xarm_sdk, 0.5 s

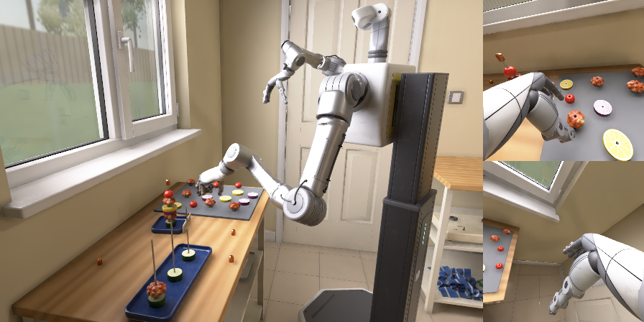R 559 -59 430, 0 0 -100, 100 0 0, 104, tips 9 -10 133, 25 112 135, 7 113 135, -11 113 131. L 529 409 83, 34 -26 -91, -61 -80 0, 44, tips 12 -10 134, 16 -91 136, 7 -47 80, -11 -44 71. Base. Camera -397 1192 536, 67 -70 -26, -73 -69 -1
right.set_servo_cartesian([559.1, -58.9, 429.5, -179.9, 0.1, 90.0])
right.set_gripper_position(850)
right.move_thumb(8.8, -10.0, 133.1)
right.move_index(24.9, 112.2, 134.9)
right.move_middle(6.5, 112.7, 135.3)
right.move_ring(-11.4, 113.1, 131.3)
left.set_servo_cartesian([529.4, 408.9, 83.1, 179.9, -25.0, -37.2])
left.set_gripper_position(357)
left.move_thumb(11.9, -9.7, 133.7)
left.move_index(16.4, -91.4, 135.6)
left.move_middle(7.0, -47.4, 80.1)
left.move_ring(-11.0, -43.7, 71.1)
base.move(0.0, 0.0, 0.0)

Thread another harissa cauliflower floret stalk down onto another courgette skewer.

left.set_servo_cartesian([544.3, 396.1, 41.8, 179.8, -25.0, -37.2])
left.set_gripper_position(271)
left.move_thumb(13.3, -14.9, 133.7)
left.move_index(16.4, -81.8, 135.6)
left.move_middle(7.0, -47.4, 80.2)
left.move_ring(-11.0, -43.7, 70.3)
